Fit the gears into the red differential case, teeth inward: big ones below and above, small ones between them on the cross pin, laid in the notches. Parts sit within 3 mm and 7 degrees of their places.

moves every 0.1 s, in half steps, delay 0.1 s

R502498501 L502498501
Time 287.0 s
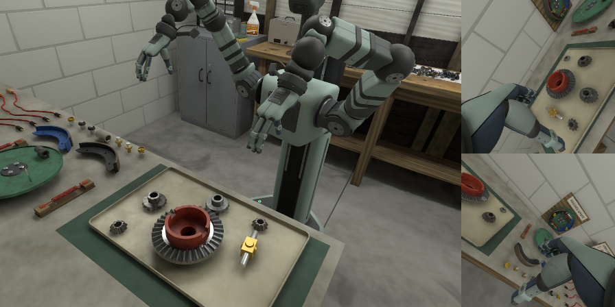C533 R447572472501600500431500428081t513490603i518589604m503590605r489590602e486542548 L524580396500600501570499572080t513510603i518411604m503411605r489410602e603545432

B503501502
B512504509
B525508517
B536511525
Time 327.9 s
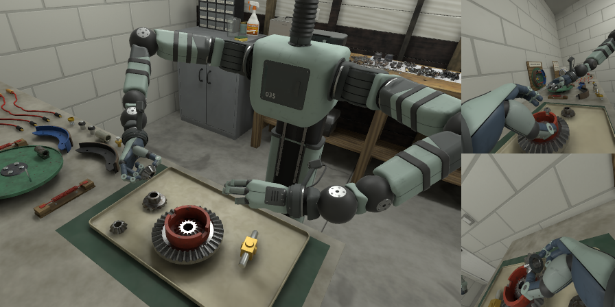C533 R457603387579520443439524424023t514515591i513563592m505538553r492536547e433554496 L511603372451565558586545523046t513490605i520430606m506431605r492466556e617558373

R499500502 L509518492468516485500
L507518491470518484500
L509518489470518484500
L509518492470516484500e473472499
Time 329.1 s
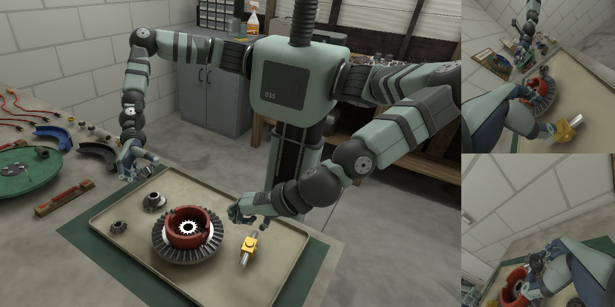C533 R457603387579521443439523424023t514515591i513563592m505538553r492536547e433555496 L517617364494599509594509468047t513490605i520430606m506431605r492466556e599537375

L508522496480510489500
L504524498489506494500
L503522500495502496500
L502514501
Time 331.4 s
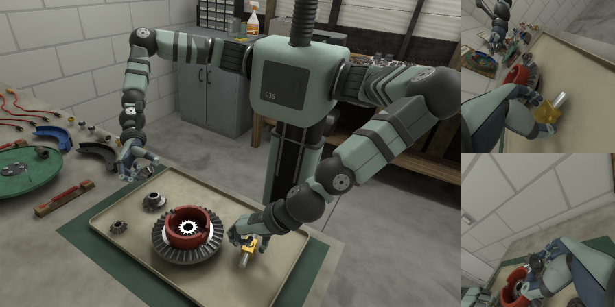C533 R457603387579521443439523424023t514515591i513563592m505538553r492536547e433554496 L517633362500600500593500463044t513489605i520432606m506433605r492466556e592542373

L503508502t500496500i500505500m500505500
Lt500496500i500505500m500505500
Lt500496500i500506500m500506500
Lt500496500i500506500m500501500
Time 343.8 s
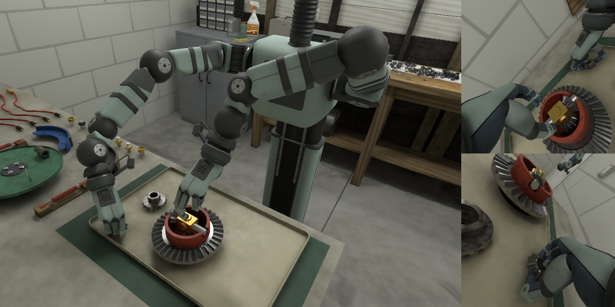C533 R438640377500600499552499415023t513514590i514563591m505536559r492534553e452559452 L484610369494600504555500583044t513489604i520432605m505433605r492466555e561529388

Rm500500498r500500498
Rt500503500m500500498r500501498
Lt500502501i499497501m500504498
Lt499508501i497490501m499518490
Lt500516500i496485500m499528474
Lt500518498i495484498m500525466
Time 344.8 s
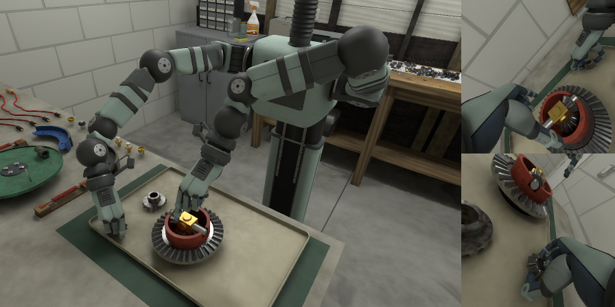C533 R438640377500600499552500415023t513514591i513563591m505536557r492535551e452559452 L484610369494600504555500583059t512510603i513412604m505464567r492466555e561529388

hold
R503496502 L504498501502500501500t500493501i500503501
R503484502 L506496502505498504500t500490498i500506501
R506470505500500497500 L510492503509496507500t500487493i500509496
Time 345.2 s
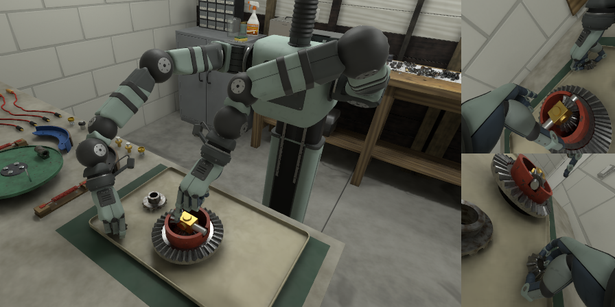C533 R438640377500600500552500415023t513514591i514562591m505536557r492535551e453558452 L485610369493600505555499583055t513507604i513414605m505464563r492466555e562529387

R513458506499504492500t501505499i501494499r500500499 L517488504516492512500t500490491i500510491
R525454507497508482500m500501499r500501499 L522484505523490516500t500496495i500508489
R535456507496510473500t501506498i501493498m500501498r500501498 L525482504528490520500t500497495i500502494
R539462508495512468500t500507498i501492497m500500498 L525482504529488521500t500498498i500501498
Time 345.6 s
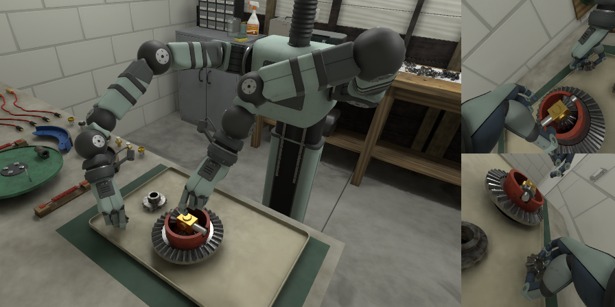C533 R441632377509600498549494413023t514514591i514562592m505537556r492535550e450552455 L487607370483597518550493586037t513495596i513427597m505464563r492466555e572530382

R540464511495514465500m500500498r500501498 L526484503529488521500t500495498i500502501m500500499
R541464512493514464500 L526484506529488521500t500499498i500502497m500500499
R542464511493514464500 L526484506528488522500t500498500i500502500
R544464512493514464500m500501499r500500499 L526484506528488522500t500496500i500504499m500500498r500500498
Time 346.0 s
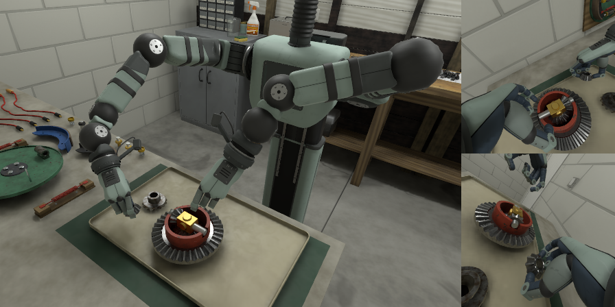C533 R450624379533594491537479409023t514515591i514562592m505537554r492536548e445551462 L492604371467587536545481588033t513492593i513429595m505463562r492466555e586533377

R542464511492514465500 L526484506529488521500t500501500i500499499m500500501r500500501
R542466511492512465500 L525484507529488521500t500502499m500500501r500500501
R542466511495512465500 L525484507529488521500
R542468511495514465500e479518529 L523484506529488521500
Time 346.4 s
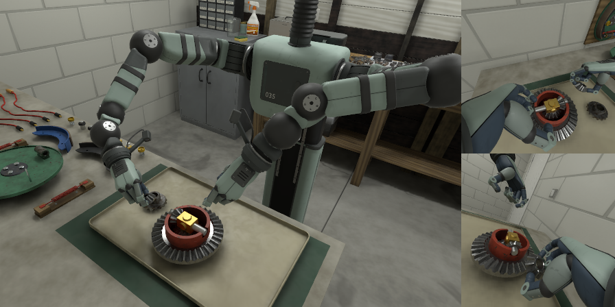C533 R460617380555582482520466408023t514515591i514562592m505538553r492536547e441551469 L496600373450572549541469586033t513492593i513429594m505464562r492466555e599538374

R542466511495514465500e479520532 L523484506529488521500
R543468514493514464500e484520530 L525486507529488521500
R543468514492514465500 L525486507528488522500
R542468511493514467500 L525486507528488522500
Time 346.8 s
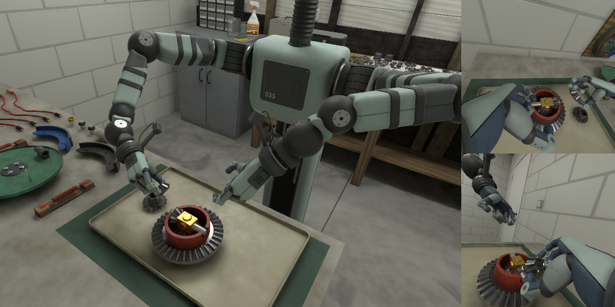C533 R469609382572564472501459409023t514515591i514562592m505538553r492536547e438554476 L501597374436552557538457582034t513493593i513428594m505463562r492466556e611545373

R544468509495512465500 L524486509529488521500e549542503
R545468511493512464500 L524486509529488521500
R544468512492514465500 L524486509529488521500
R544468512492514465500 L524484509529488521500
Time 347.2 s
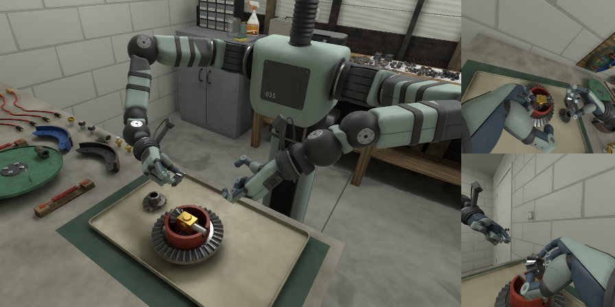C533 R479602383582543462482457412023t514515591i514562592m505538553r492536547e436558480 L505593375425528560539446575034t513493593i513428594m505463562r492466556e621553375

R544468512495514465500 L523484510528488522500
R545470511495514465500 L516488512525490520500
R545470511493512467500 L502492517520492516500
R541472510494512469500 L487492520514494511500
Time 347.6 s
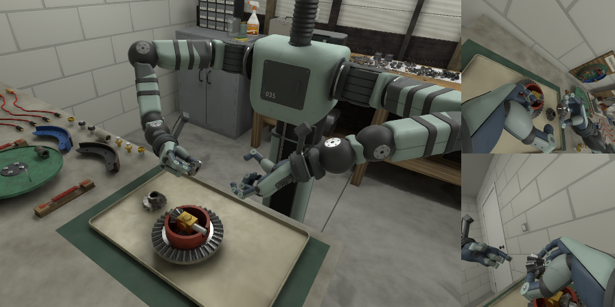C533 R488595385586519452462460417023t514515591i514562592m505538553r492536547e436564481 L509590377418505557542438566034t513493593i513428594m505463562r492466556e627558377

R534476509494510475500 L479496519
R525482507495508481500 L482498516
R518486507497504485500 L490500510
R512492504499502492500
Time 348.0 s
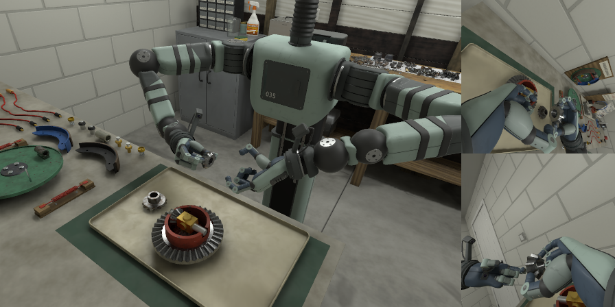C533 R494590386584502446450465421023t514515591i514562592m505538553r492536547e436568479 L505589380417500555543436564034t513493593i513428594m505463562r492466556e625558376

hold
R503498502
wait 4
L500498503
L499498504
hold
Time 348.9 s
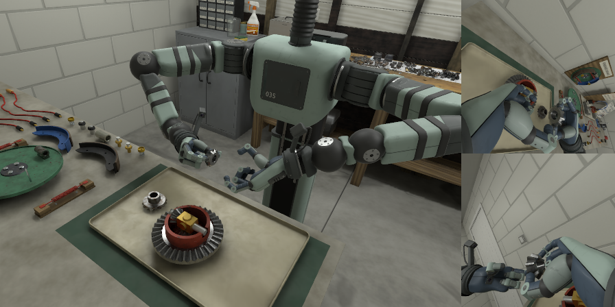C533 R495589386584500445449466421023t514515591i514562592m505538553r492536547e436568479 L505589380417500555542436564034t513493593i513428594m505463562r492466556e625558376

hold
hold
L493500505503498502500
L486504512505496507500
L476506517508492512500
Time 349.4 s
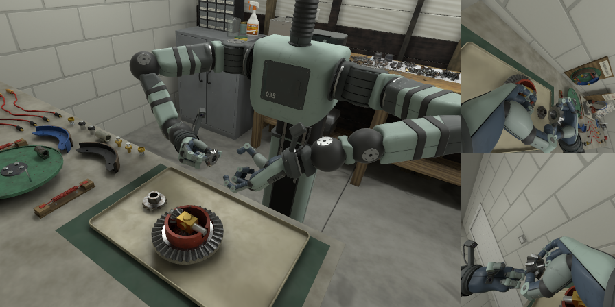C533 R495589386584500445449466421023t514515591i514562592m505538553r492536547e436568479 L504589381416498554543436564034t513493593i513428594m505463562r492466556e623559375

L468506521510490513500
L466504524508492512500
L466502524504496508500t500499499i500502498
L471500523502498504500t500494498i500505498
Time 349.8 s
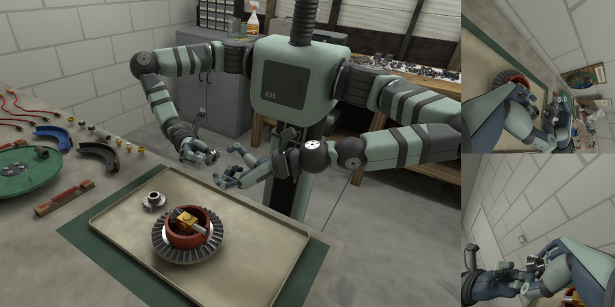C533 R495589386584500445449466421023t514515591i514562592m505538553r492536547e436568479 L497590385414488549545436562034t513493593i513428594m505463562r492466556e616563372

L479498517i500505498
L490498510i500504499
Lt500497499i500503499
Lt501495500i501505500
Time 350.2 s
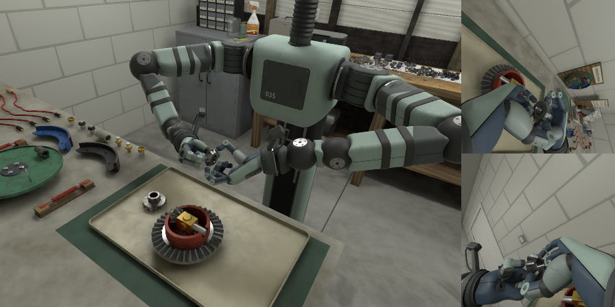C533 R495589386584500445449466421023t514515591i514562592m505538553r492536547e436568479 L493590387414487549545436562026t513487591i513434592m505463562r492466556e613563371

L502500504t500501500
Li500502500
Lt500499499r500500499
L500498503t500496499i500503499m500500498r500500498
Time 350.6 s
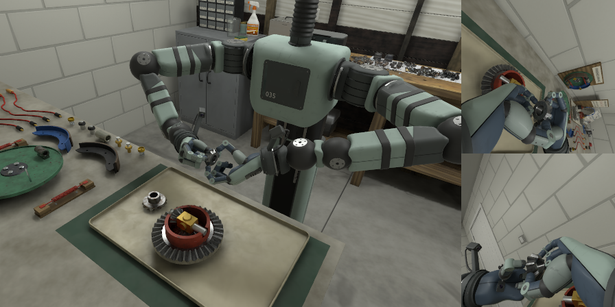C533 R495589386584500445449466421023t514515591i514562592m505538553r492536547e436568479 L493590387414487549545436562025t513488591i514437592m505463562r492466556e613563371

Lm500500497r500500497
Lt500496500i500504499
Li501504499m500500497r500500498
Rt499505498i501494498 Lr500500498
